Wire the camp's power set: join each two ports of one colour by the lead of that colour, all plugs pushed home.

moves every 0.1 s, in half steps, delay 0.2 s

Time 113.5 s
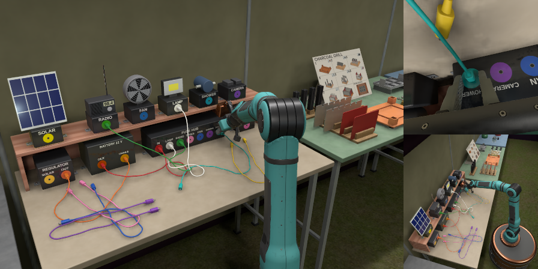C527 R524694644461568562415500447028

R511484483
R515470465500502500500
R513452445498504499500
R505438428497506498500
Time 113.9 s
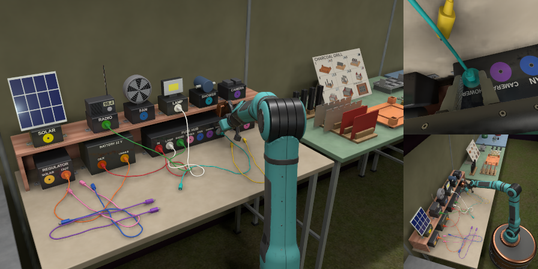C527 R525693643461568562415500447028

R492432418493510496500
R479428415491512495506
R470426413490516494500
R463426411488516493500
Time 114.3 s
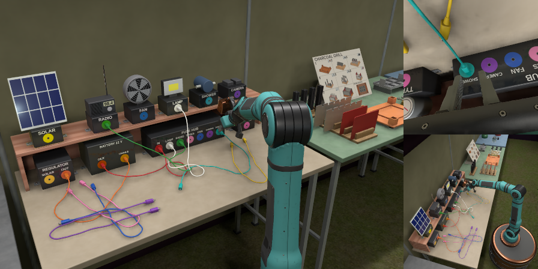C527 R524682629466571562413500451034

R457424410486518493500
R454422408486518493500
R451420407485520493500
R448420403485520494500
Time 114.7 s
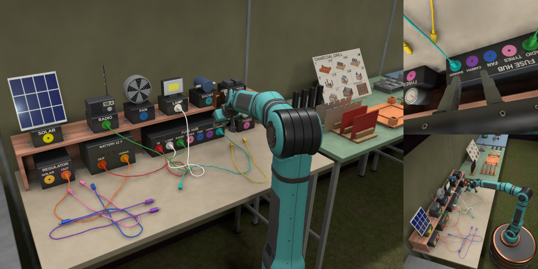C527 R519671616473576559409500459034

R446420403484520496500
R444418403482522496500
R442416403482522496500
R439418403483522495500
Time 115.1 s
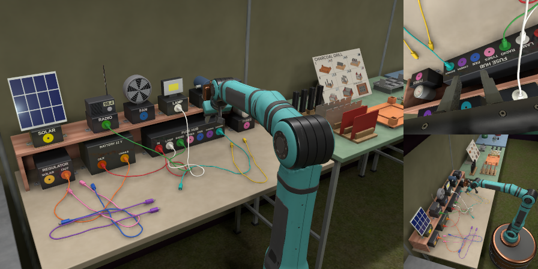C527 R510658600483582555405500470034

R439418401482522497500
R442418403482520498500
R445422406482520499500
R450434419484516498500
